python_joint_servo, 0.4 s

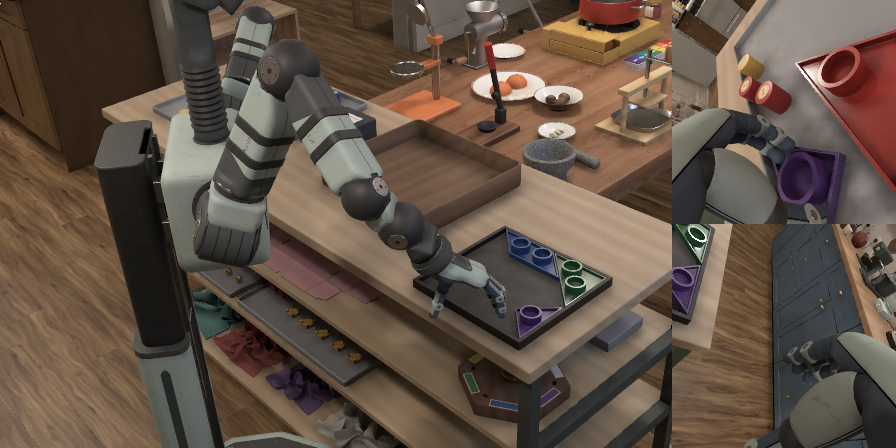R joints 157 -4 -48 125 -42 -5 -22, 433 -357 205, 0 0 -100, 100 0 0, 81, tips 13 -10 103, 18 89 104, 3 90 105, -11 90 102. L joints 149 59 -80 84 6 -10 50, 10 759 29, 0 -1 -100, 67 -74 0, 49, tips 13 -8 105, 20 -70 105, 5 -70 105, -9 -34 55. Torso joints 735. Base. Camera 203 -1394 1039, 3 85 -53, 99 -9 -9
right.servo_j([2.744, -0.067, -0.846, 2.190, -0.737, -0.092, -0.390])
right.gripper.move(0.081)
right.move_thumb(0.013, -0.010, 0.103)
right.move_index(0.018, 0.089, 0.104)
right.move_middle(0.003, 0.090, 0.105)
right.move_ring(-0.011, 0.090, 0.102)
left.servo_j([2.608, 1.034, -1.401, 1.468, 0.110, -0.179, 0.867])
left.gripper.move(0.049)
left.move_thumb(0.013, -0.008, 0.105)
left.move_index(0.020, -0.070, 0.105)
left.move_middle(0.005, -0.070, 0.105)
left.move_ring(-0.009, -0.034, 0.055)
torso.move(0.735)
base.move(0.000, 0.000, 0.000)

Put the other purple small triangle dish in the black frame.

left.gripper.move(0.041)
left.move_thumb(0.013, -0.012, 0.105)
left.move_index(0.020, -0.065, 0.105)
left.move_middle(0.005, -0.065, 0.105)
